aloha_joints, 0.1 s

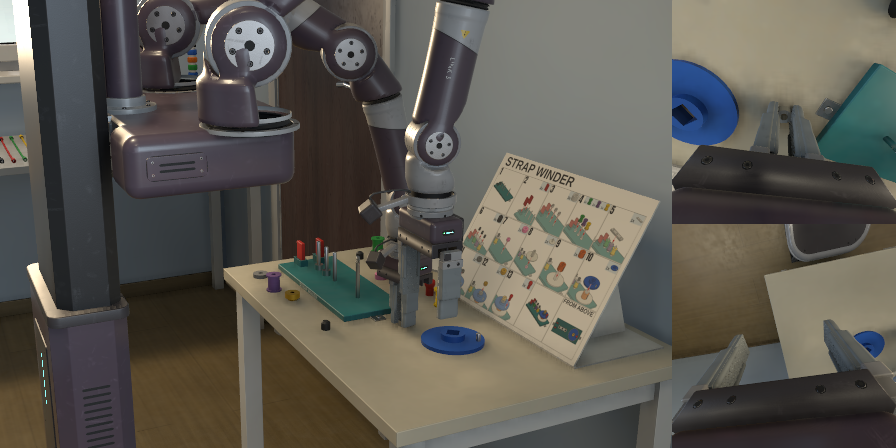R joints 17 40 32 120 -1 -11 -16, 295 -258 171, 0 0 -100, 0 100 0, 94. L joints -21 76 34 56 1 15 35, 428 47 3, -1 0 -100, -25 97 0, 17. Torso joints 838. Base. Camera -325 -1292 629, 40 87 -28, 91 -42 0
[-0.365, 1.330, 0.585, 0.971, 0.013, 0.260, 0.608, 0.18, 0.288, 0.695, 0.560, 2.087, -0.010, -0.200, -0.278, 1.00, 0.838, 0.000, 0.000, 0.000]

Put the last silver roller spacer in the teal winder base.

[-0.364, 1.261, 0.608, 1.024, 0.012, 0.253, 0.609, 0.00, 0.289, 0.694, 0.561, 2.089, -0.011, -0.202, -0.278, 1.00, 0.838, 0.000, 0.000, 0.000]
